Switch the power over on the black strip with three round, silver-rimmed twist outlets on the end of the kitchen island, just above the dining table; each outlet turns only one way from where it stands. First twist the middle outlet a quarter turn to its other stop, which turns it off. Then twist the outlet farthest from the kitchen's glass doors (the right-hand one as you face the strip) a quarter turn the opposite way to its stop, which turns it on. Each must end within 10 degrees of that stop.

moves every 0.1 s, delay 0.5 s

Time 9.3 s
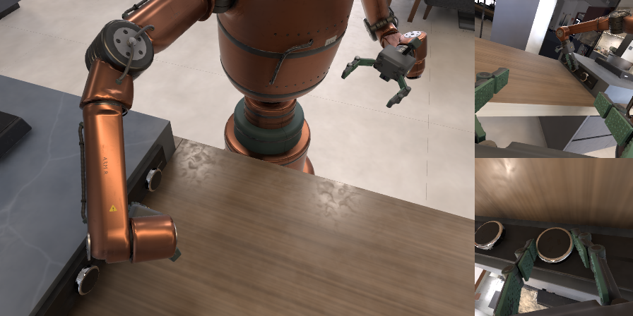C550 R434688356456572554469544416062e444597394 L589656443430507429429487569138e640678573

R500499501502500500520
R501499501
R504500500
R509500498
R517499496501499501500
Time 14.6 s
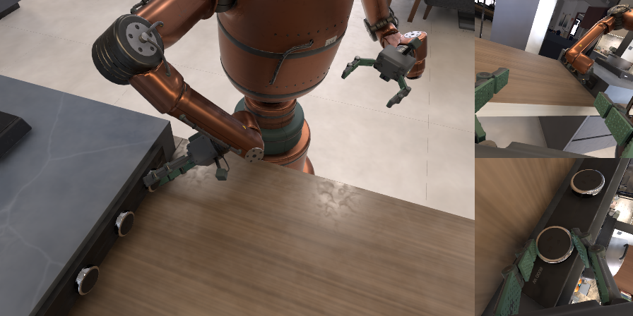C550 R447689390414543473478421443062e450594392 L589656443430507429429487569138e640678573

R501500500
R505500499
R509499496
R518497494501500499500
R526494490503500499500e520491493
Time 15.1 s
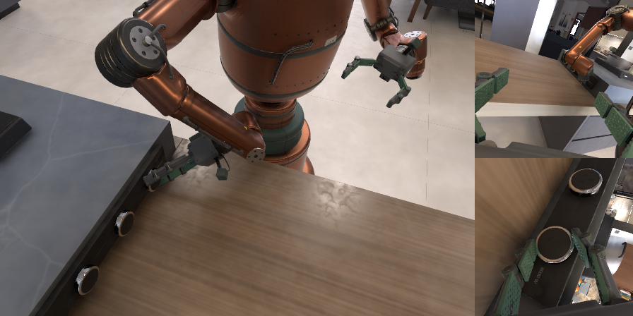C550 R447689390414542472479420444063e451594392 L589656443430507429429487569138e640678573

R534485485506501498500e524479493
R538476480509500497500e521471496
R535467479511500496500
R527465481511500495500
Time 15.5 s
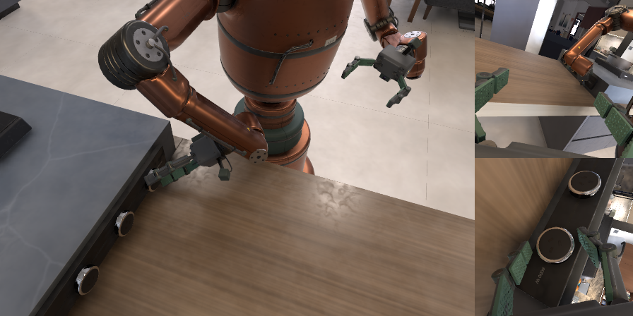C550 R449689390413541472480420444083e452595391 L589656443430507429429487569138e640678573

R516474487
hold
R502497498501500500500
hold
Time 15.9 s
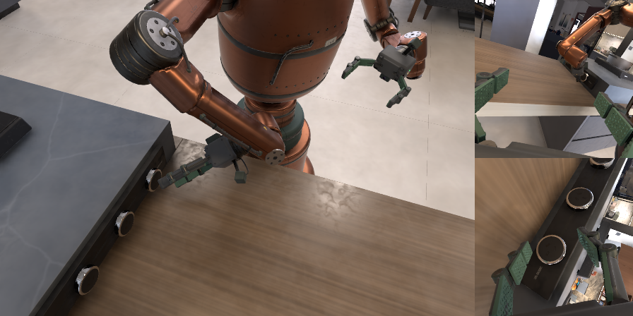C550 R460683384414546476477425438083e459590389 L589656443430507429429487569138e640679573

hold
hold
hold
hold
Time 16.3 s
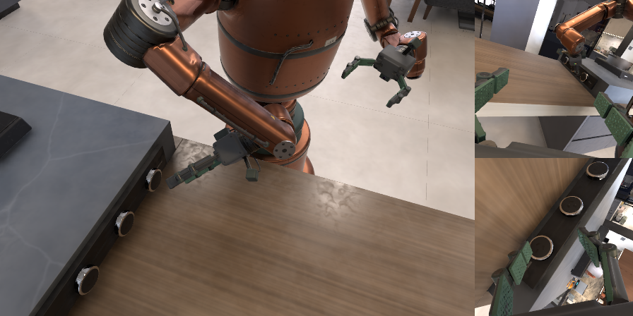C550 R466675380416551480474431432083e458582391 L589656443430507429429487569138e640678573

hold
hold
hold
hold
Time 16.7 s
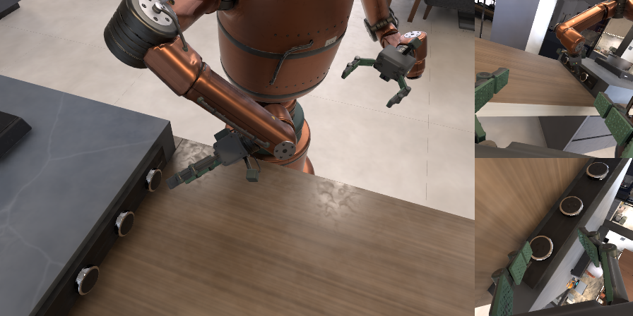C550 R466675380416551480475431432083e458582390 L589656443430507429429487569138e640678573

hold
hold
hold
hold
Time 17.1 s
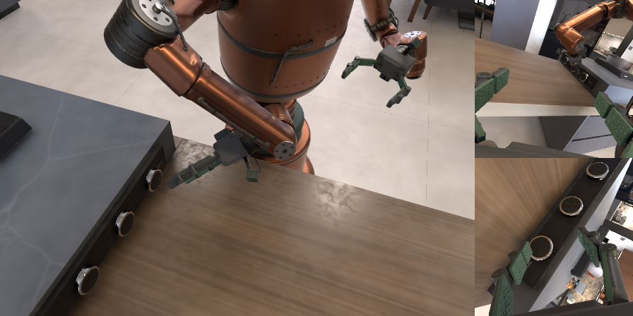C550 R466675380416551480475431432083e458582390 L589656443430507429429487569138e640678573

done
